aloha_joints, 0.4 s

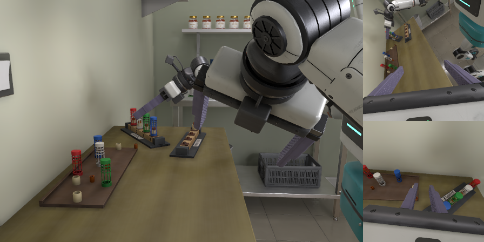R joints 79 40 -55 81 -131 70 31, 736 -274 977, 80 5 -60, 6 -100 0, 35. L joints 70 78 -31 105 -46 90 -64, 387 258 1059, 17 -76 -62, -93 8 -35, 128. Torso joints 215. Base. Camera 380 747 1196, 20 -95 -22, -98 -20 0
[1.222, 1.356, -0.541, 1.824, -0.810, 1.575, -1.110, 1.00, 1.387, 0.694, -0.962, 1.410, -2.282, 1.213, 0.537, 0.27, 0.215, 0.000, 0.000, 0.000]

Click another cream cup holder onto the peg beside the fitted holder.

[1.221, 1.357, -0.541, 1.824, -0.809, 1.575, -1.110, 1.00, 1.344, 0.523, -1.012, 1.170, -2.358, 1.038, 0.500, 0.27, 0.215, 0.000, 0.000, 0.000]
